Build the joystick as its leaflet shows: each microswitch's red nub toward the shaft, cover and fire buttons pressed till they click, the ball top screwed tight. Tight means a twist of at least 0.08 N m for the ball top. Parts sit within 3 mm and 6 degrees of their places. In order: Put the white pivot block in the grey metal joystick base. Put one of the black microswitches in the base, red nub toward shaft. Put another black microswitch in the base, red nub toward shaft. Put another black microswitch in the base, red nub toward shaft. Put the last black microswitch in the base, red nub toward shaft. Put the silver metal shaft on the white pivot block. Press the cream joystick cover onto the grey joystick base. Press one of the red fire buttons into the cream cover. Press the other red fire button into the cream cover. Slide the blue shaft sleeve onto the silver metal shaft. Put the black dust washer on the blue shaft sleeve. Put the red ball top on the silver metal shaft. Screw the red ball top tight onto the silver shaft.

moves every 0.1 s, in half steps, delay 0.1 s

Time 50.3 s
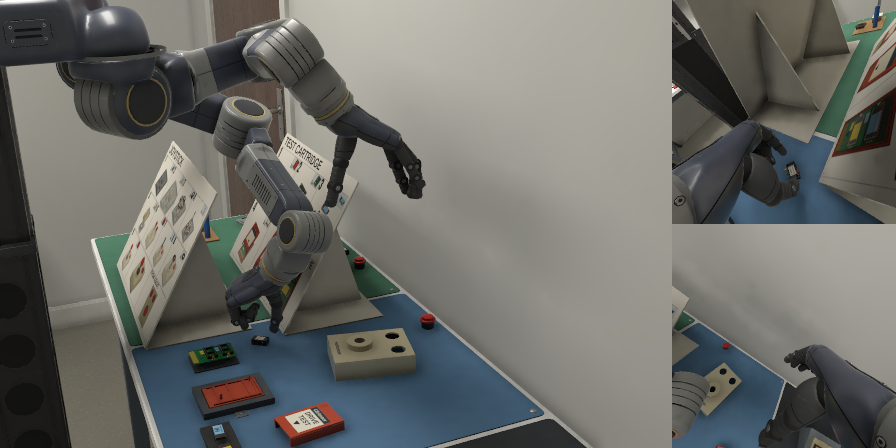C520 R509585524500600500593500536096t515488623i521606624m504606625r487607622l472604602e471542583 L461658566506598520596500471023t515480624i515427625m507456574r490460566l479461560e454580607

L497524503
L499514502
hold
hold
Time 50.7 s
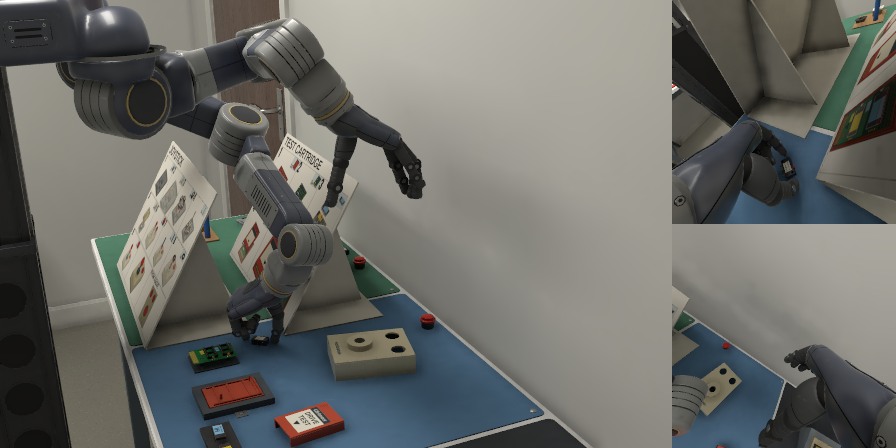C520 R509585524500600500593500536096t515488623i521606624m504606625r487607622l472604602e471542583 L461662566506598520596500471023t515480624i515427625m507456574r490460566l479461560e453582606

Lt500496500i500503500
L497498501t500495500i500504500
Li500504500
Lt500496500i500504500
Lt500496500i500504500
Lt500496500i500504500
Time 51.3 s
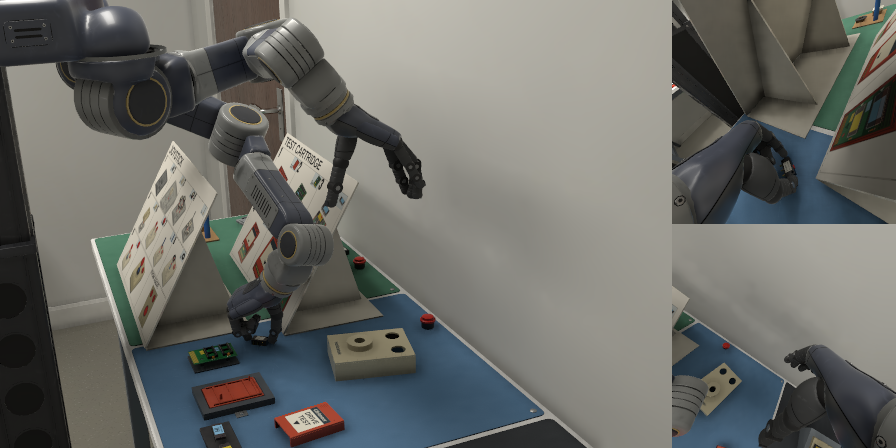C520 R509585524500600500593500536096t515488623i521606624m504606625r487607622l472604602e471542583 L461662566506598520596500471014t515473624i515432625m507456574r490460566l479461560e453582606

Lt500496500i500504500
Lt500498499i500502499
Lt500494498i501506498m500500498r500500498l500500498
Lt500493498i501507498m500500497r500500497l501500497
hold
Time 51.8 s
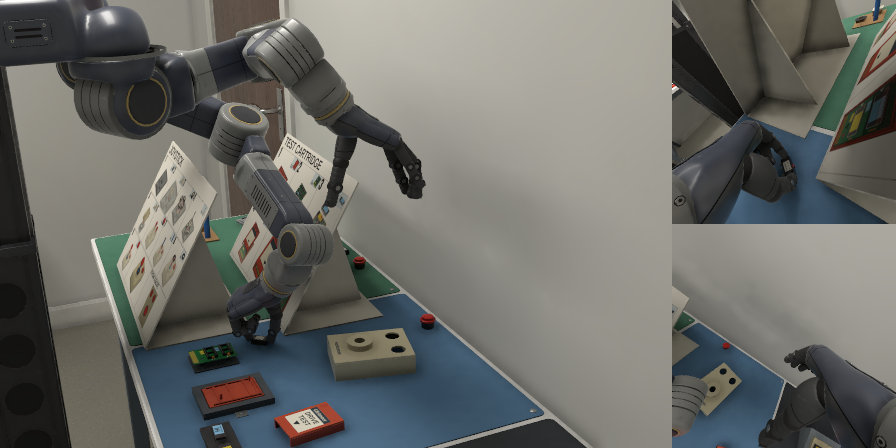C520 R509585524500600500593500536096t515488623i521606624m504606625r487607622l472604602e471542583 L461662566506598520596500471013t515472624i515433625m507456573r490460565l479461559e453582606

Lm500500497r500500497l501499497
Lm500500497r500500497
Lt501493499m500500497l500500498
Lm500500497r500500497l500500498
L497496501500498500500
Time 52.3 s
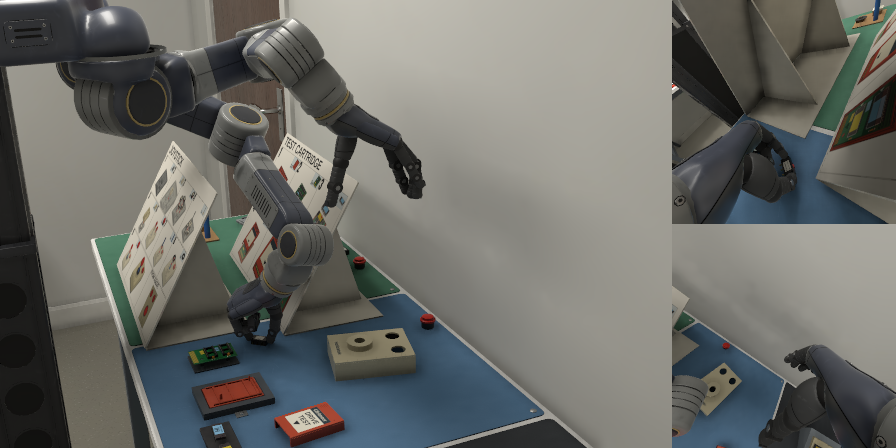C520 R509585524500600500593500536096t515488623i521606624m504606625r487607622l472604602e471542583 L461662566506598520596500471012t515472624i515433625m507456568r490460561l479460555e453582606

L497484503500494500500m500500497r500499497l500499498e508488512
L496470505498490499500
L496464511498482499500
L493464517499472502500m500499498r499499499l500499499
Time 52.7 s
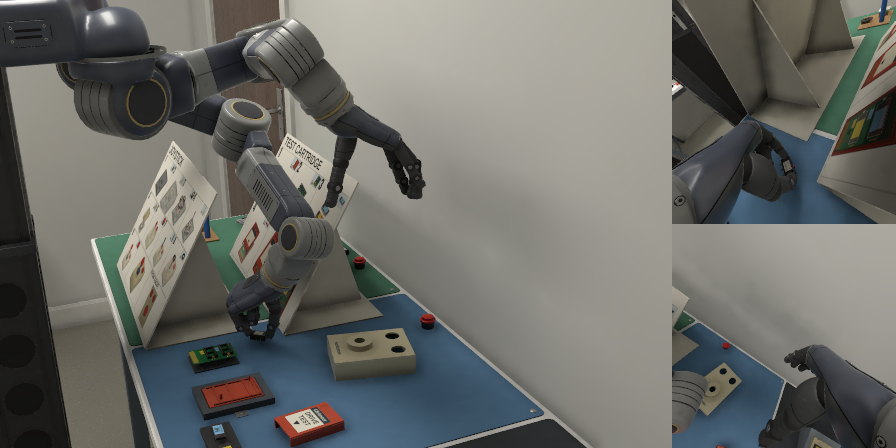C520 R509586523500600500593500536096t515488623i521606624m504606625r487607622l472604602e471542583 L461657566505598520597500477012t515472624i515433625m507456565r490459558l479460553e455579611

L492466520499466502500
L490466524498464499500
L490466526498462499500
L490466526497462501500e496496569
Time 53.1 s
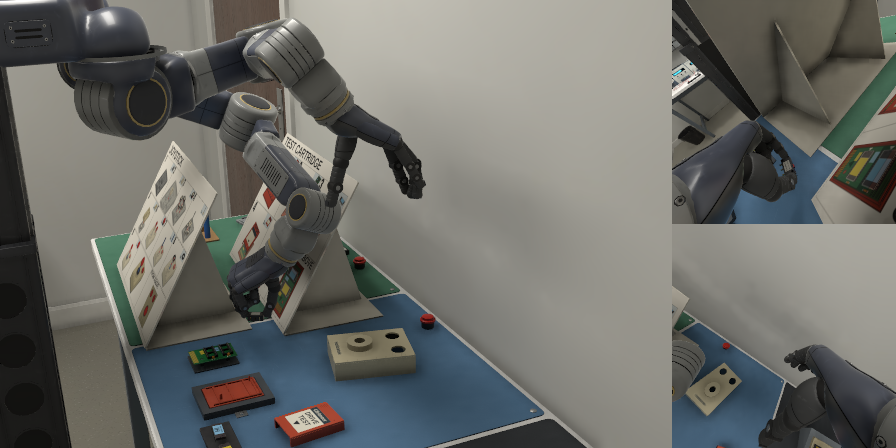C520 R509586524500600500593500536096t515488623i521606624m504606625r487607622l472604602e471542583 L459650571500598519600500503013t515472624i515433625m507455563r490458557l478459552e456580626

L491466527497464501500
L491466527498464499500
L491468529498462499500
L491468529500462500500
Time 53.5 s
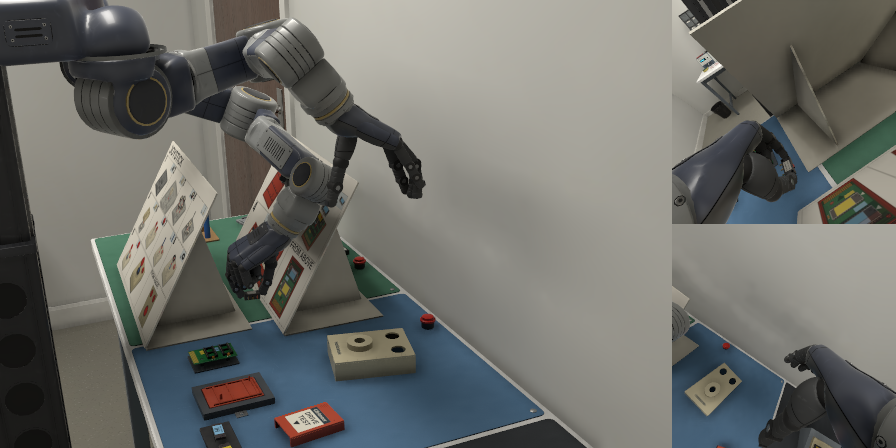C520 R509586524500600500593500536096t515488623i521606624m504606625r487607622l472604602e471542583 L458642577495598517595500531013t515472624i515433625m507455563r490458557l478459552e453579642

L491468529500464500500e477498564
L491470529498464499500e472498564
L492470531498464499500e468498565
L492470531498464499500
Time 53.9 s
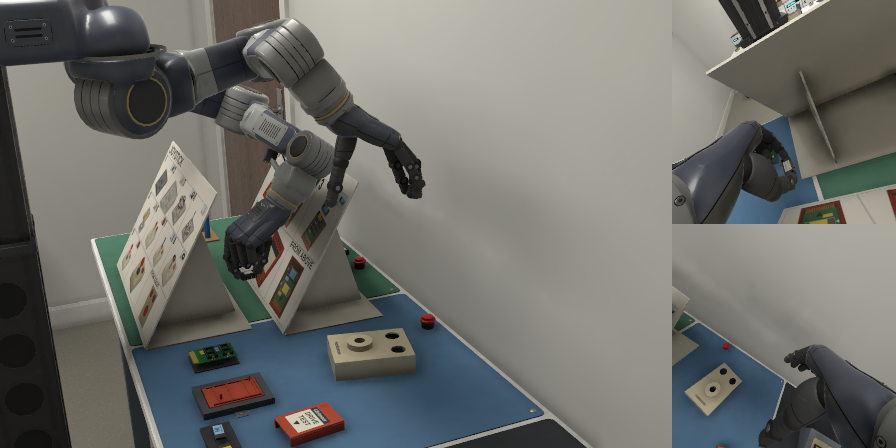C520 R509585524500600500593500536096t515488623i521606624m504606625r487607622l472604602e471542583 L456636582491599514584500554013t515472624i515433625m507455563r490458557l478459552e449579652

L492470531498462499500
L490470530498462499500
L490470530498464499500
L492472531500464500500e455496549
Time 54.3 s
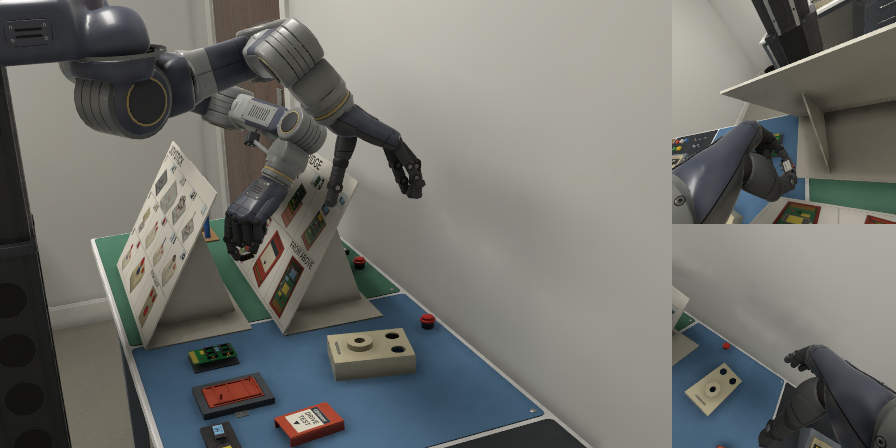C520 R509585524500600500593500536096t515488623i521606624m504606625r487607622l472604602e471542583 L455629590489599509563500578013t515472624i515433625m507455563r490458557l478459552e437580669

L492472531500464500500e453492548
L492472531498464499500
L492472531499464497500
L492472531501464498500
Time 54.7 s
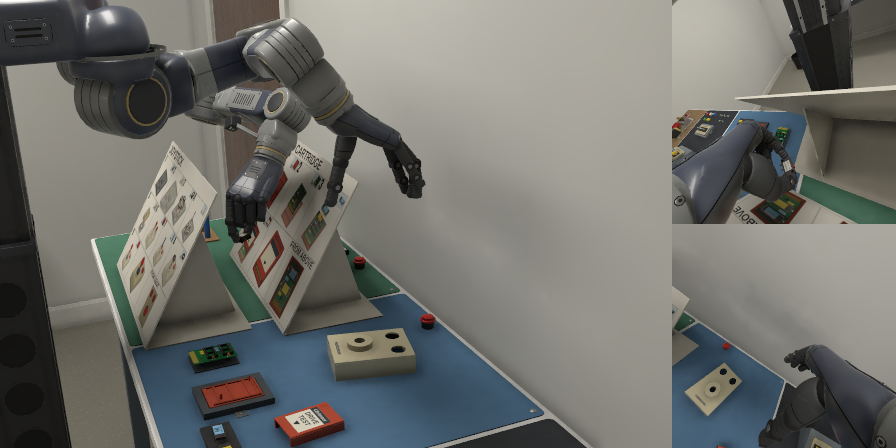C520 R509585524500600500593500536096t515488623i521606624m504606625r487607622l472604602e471542583 L453623597487599505538501592013t515472624i515433625m507455563r490458557l478459552e425579679

L494472532501462498500
L494472532501462498500
L493474534500464500500e441492530
L493474534500464500500e439490528
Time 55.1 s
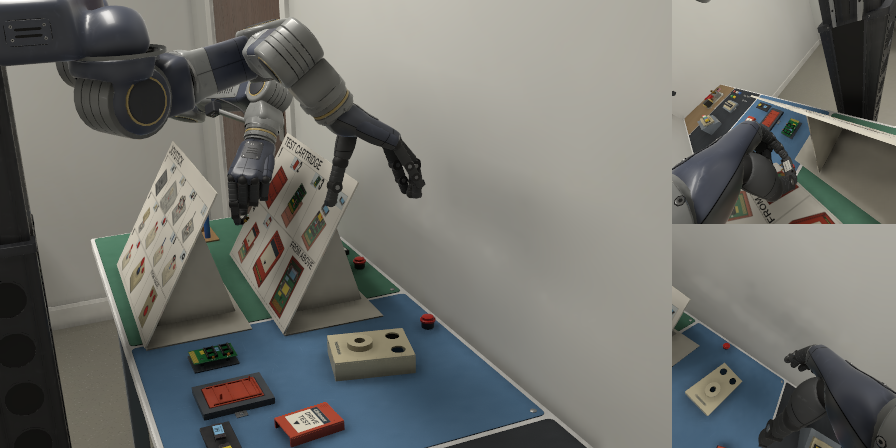C520 R509585524500600500593500536096t515488623i521606624m504606625r487607622l472604602e471542583 L452617604488599501510500599013t515472624i515433625m507455563r490458557l478459552e412578686

L492474531501464498500e440492521
L494474532501464498500e439494519
L493474534501464498500e440494515
L494474532501464498500e441492513
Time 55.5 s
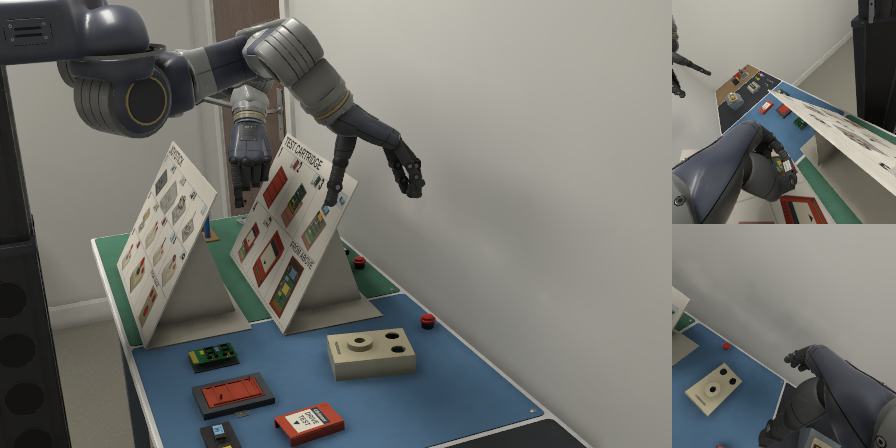C520 R509585524500600500593500536096t515488623i521606624m504606625r487607622l472604602e471542583 L451611612489599498482500598013t515472624i515433625m507455563r490458557l478459552e398577691

L496476533501464498500
L495476535503464499500
L495476535503462499500
L494476532501462498500
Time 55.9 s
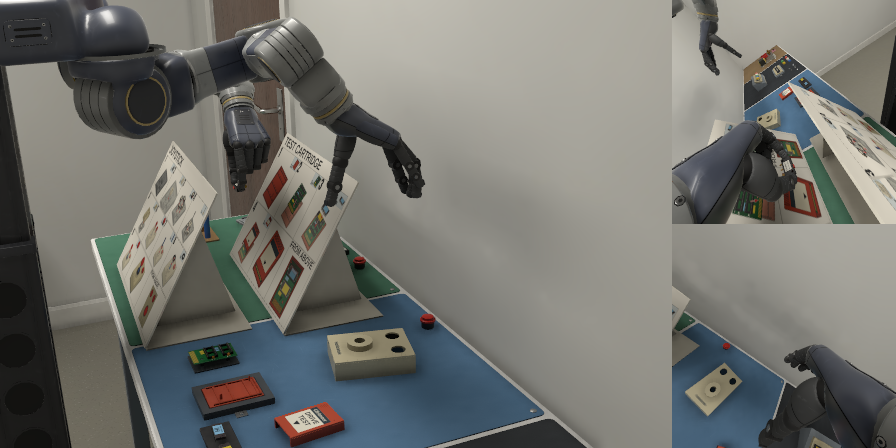C520 R509585524500600500593500536096t515488623i521606624m504606625r487607622l472604602e471542583 L450606620492600496455500589013t515472624i515433625m507455563r490458557l478459552e385575692

L493478534501464498500
L495478535503464499500
L496478533503464499500e455482499
L497476533503464499500
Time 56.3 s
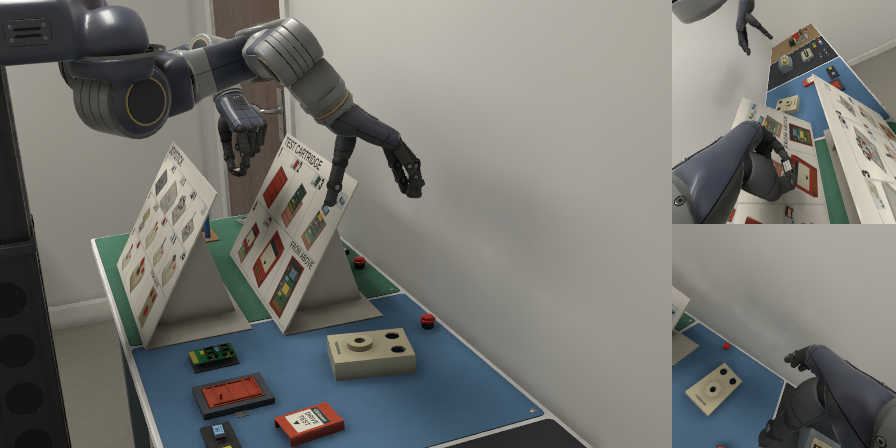C520 R509585524500600500593500536096t515488623i521606624m504606625r487607622l472604602e471542583 L449601627494600495434500575013t515472624i515433625m507455563r490458557l478459552e376574692

L497478535503464499500
L495480535501464498500
L495480535500462500500
L497478535502462501500
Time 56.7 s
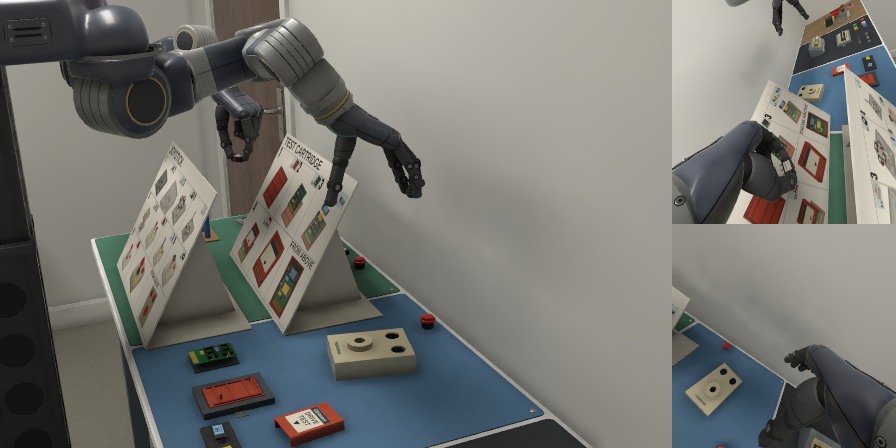C520 R509585524500600500593500536096t515488623i521606624m504606625r487607622l472604602e471542583 L449596636497600494414500551013t515472624i515433625m507455563r490458557l478459552e365571690

L499480536503464499500e471478497
L499482536503464499500
L497482535502464501500
L497482535504464501500
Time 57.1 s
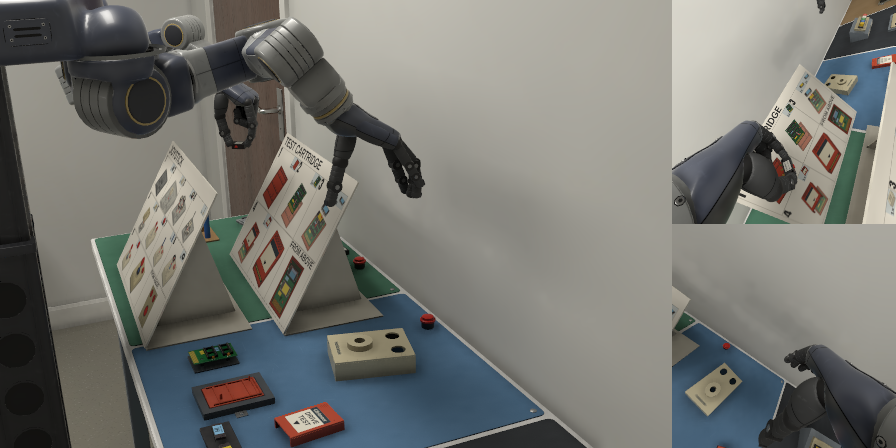C520 R509585524500600500593500536096t515488623i521606624m504606625r487607622l472604602e471542583 L449592645499600495403500524013t515472624i515433625m507455563r490458557l478459552e359566689

L499482536504464500500
L499482536503462499500
L499484536502462501500
L499486536502464501500
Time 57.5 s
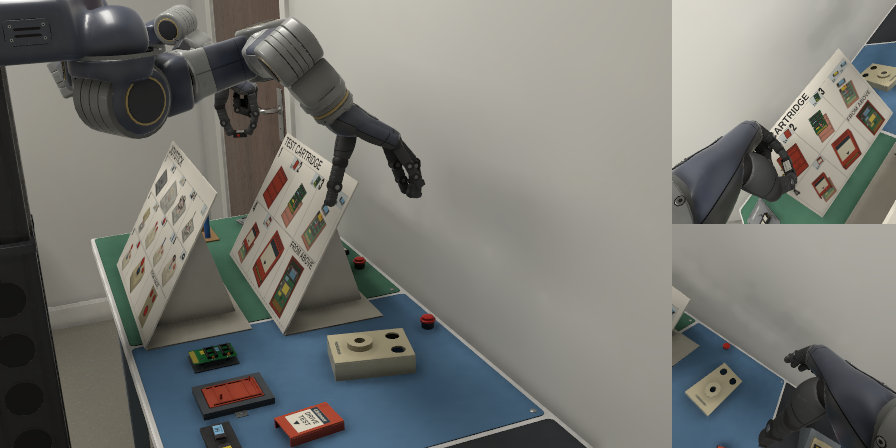C520 R509585524500600500593500536096t515488623i521606624m504606625r487607622l472604602e471542583 L449588654500600496400500495013t515472624i515433625m507455563r490458557l478459552e357562689

L500486539502464501500e496474505
L500486539504464500500e498468506
L500488539504464501500
L500490537502462501500
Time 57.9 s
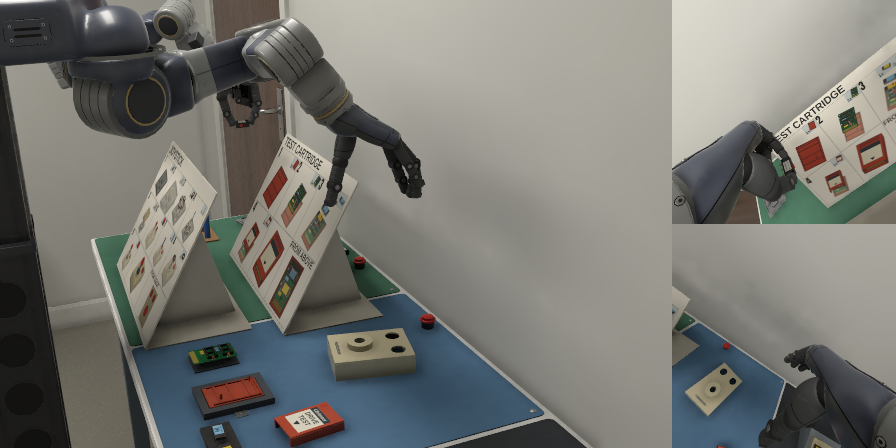C520 R509585524500600500593500536096t515488623i521606624m504606625r487607622l472604602e471542583 L449585663501600498405500468013t515472624i515433625m507455563r490458557l478459552e356556690

L500492539502462501500
L500494539504464501500
L500496537504464501500
L499500534502466501500e512476507
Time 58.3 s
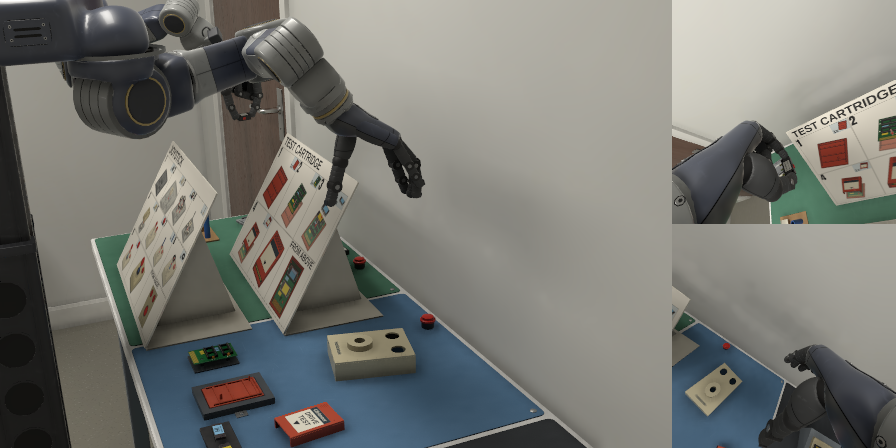C520 R509585524500600500593500536096t515488623i521606624m504606625r487607622l472604602e471542583 L449584672500600499418500442013t515472624i515433625m507455563r490458557l478459552e359551692

L498504527502474501500
L498504516502482501500
L498502506502490501500
hold
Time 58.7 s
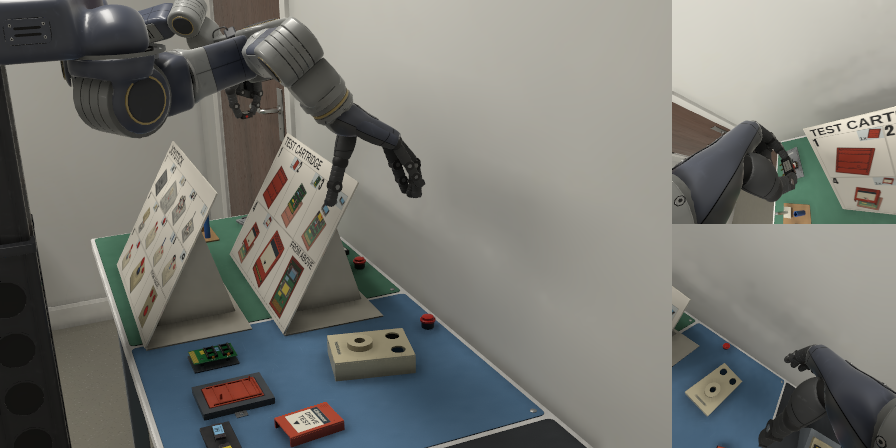C520 R509585524500600500593500536096t515488623i521606624m504606625r487607622l472604602e471542583 L450585678500600500430500428013t515472624i515433625m507455563r490458557l478459552e361549692

hold
L499500497500500500500
hold
B500503500
B500512500
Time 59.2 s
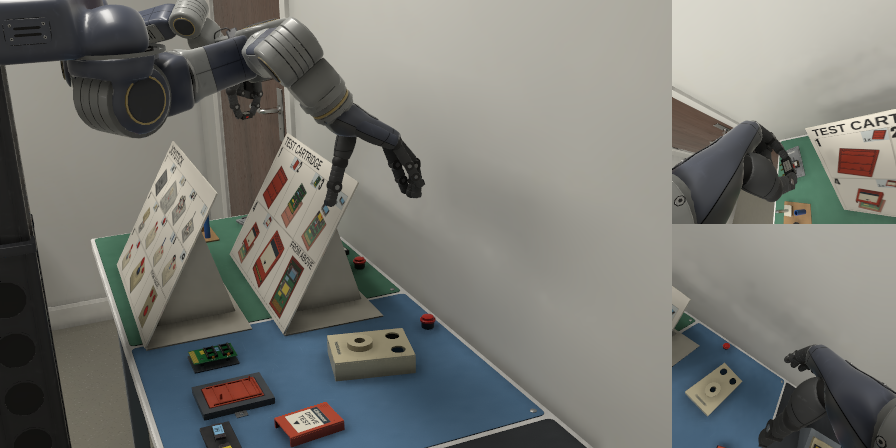C520 R509585524500600500593500536096t515488623i521606624m504606625r487607622l472604602e471542584 L450585678500600500431500428013t515472624i515433625m507455563r490458557l478459552e361549693

B500524500
B500535500
B500544500
B500551500
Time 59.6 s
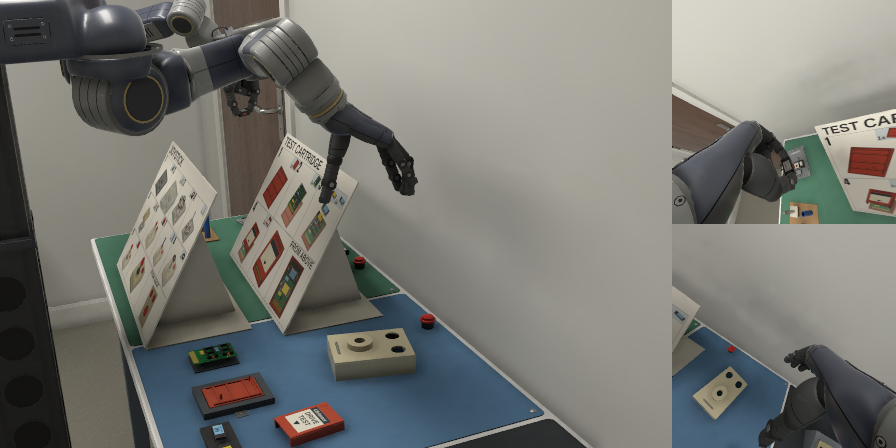C520 R505586534500600500593500536096t515488623i521606624m504606625r487607622l472604602e465542597 L446585688500600501431500428013t515472624i515433625m507455563r490458557l478459552e356549706

B500555501
B500555501
B500552500
B500547500
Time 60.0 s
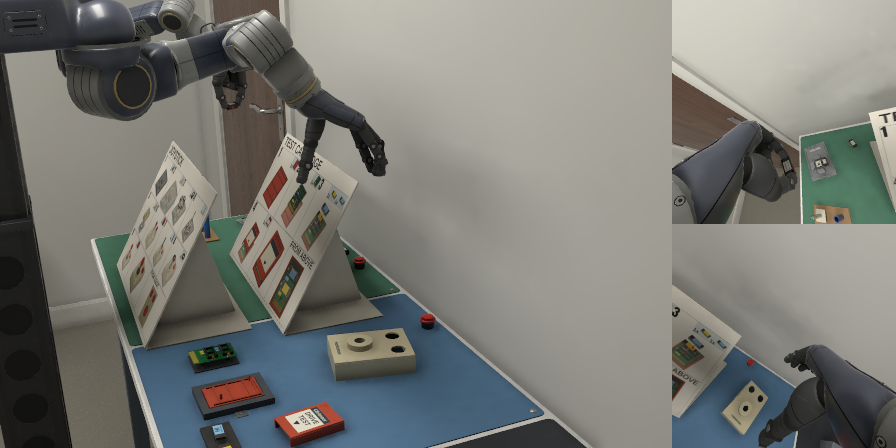C520 R497585556500600500593500537096t515488623i521606624m504606625r487607622l472604602e459542614 L437585709500600500431500428013t515472624i515433625m507455563r490458557l478459552e349549723

B499540500
B499529500
L499496491 B500517500
hold
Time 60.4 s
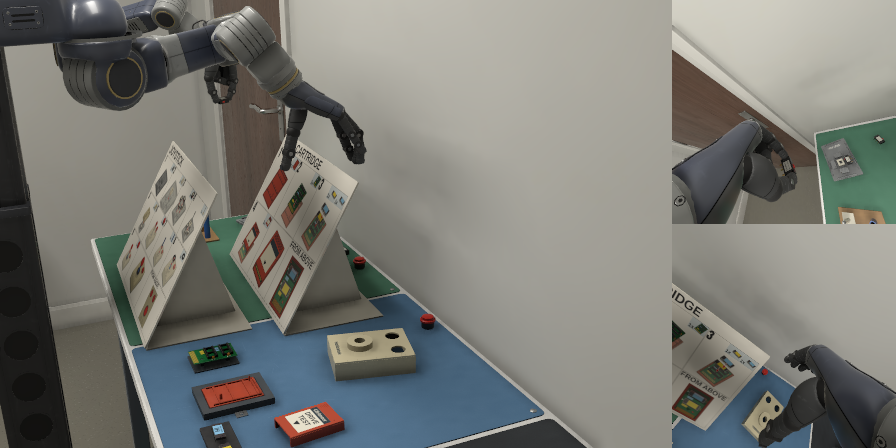C520 R490585573500600499593500536096t515488623i521606624m504606625r487607622l472604602e452542632 L430586727500600500431500428013t515472624i515433625m507455563r490458557l478459552e342549741

hold
hold
hold
hold
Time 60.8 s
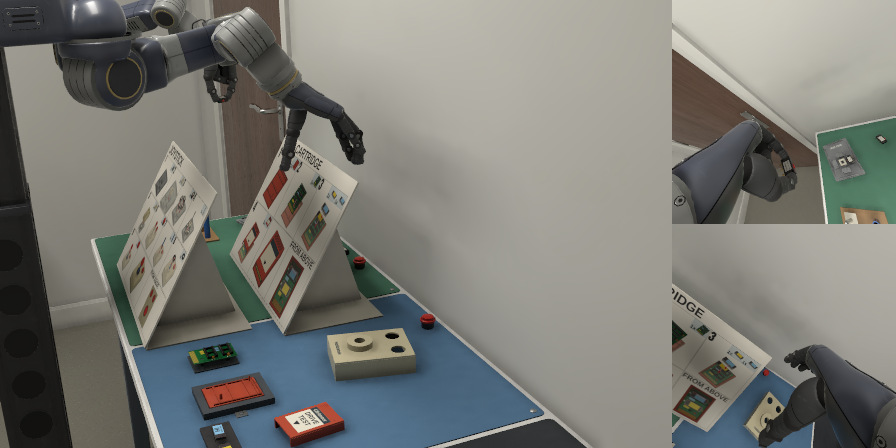C520 R491586572500600500593500536096t515488623i521606624m504606625r487607622l472604602e453542632 L431585726500600501431500428013t515472624i515433625m507455563r490458557l478459552e342549741

hold
hold
hold
hold
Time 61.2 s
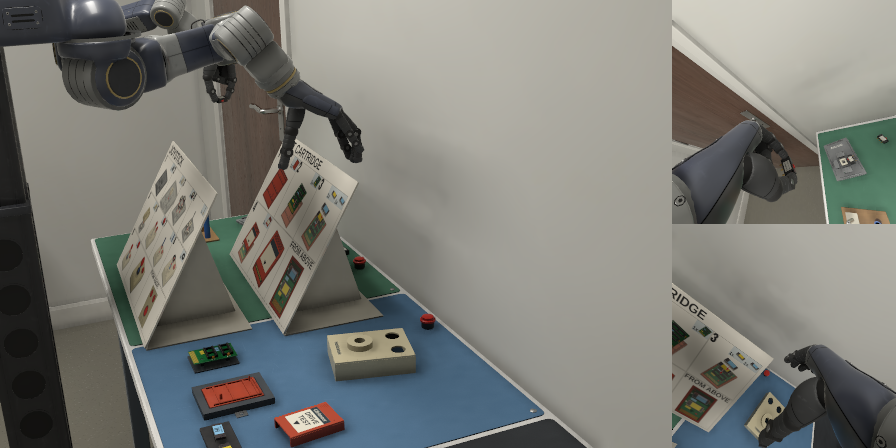C520 R490585573500600500593500537096t515488623i521606624m504606625r487607622l472604602e452542632 L430585727500600500431500428013t515472624i515433625m507455563r490458557l478459552e342549741

hold
hold
hold
hold
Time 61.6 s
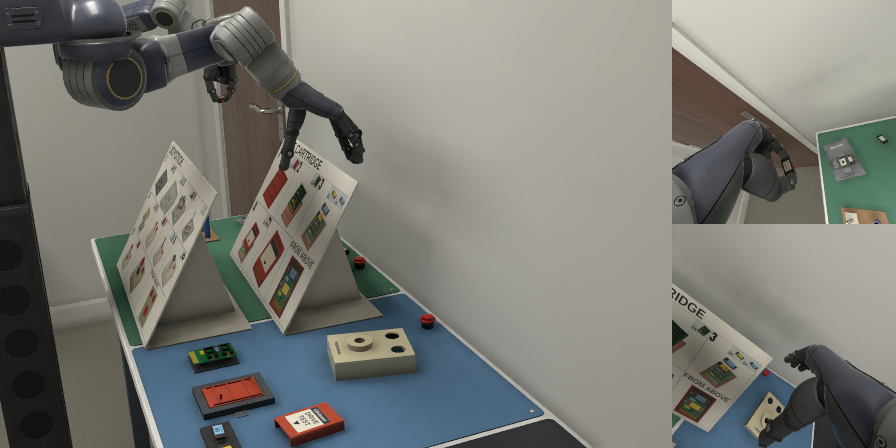C520 R490585573500600500593500536096t515488623i521606624m504606625r487607622l472604602e452542632 L430585726500600500431500428013t515472624i515433625m507455563r490458557l478459552e342549741

hold
hold
L501502492500508500500
L503510488499518497500
